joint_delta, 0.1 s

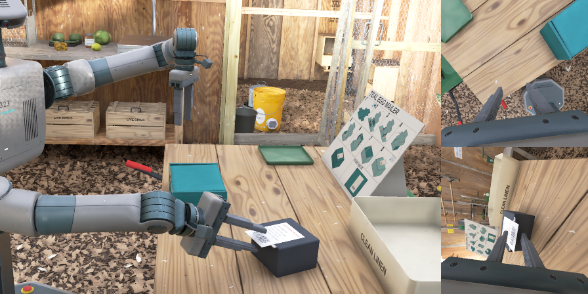R joints 78 34 -74 59 -64 36 -134, 920 -169 927, 61 68 -42, -28 -31 -91, 36. L joints 106 60 -81 115 -73 106 -122, 502 338 1010, 0 -1 -100, 0 -100 1, 64. Torso joints 579. Base. Camera 1197 -1180 1510, -33 88 -33, 93 36 5

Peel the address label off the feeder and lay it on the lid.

R500500500499500500500464 B500500500
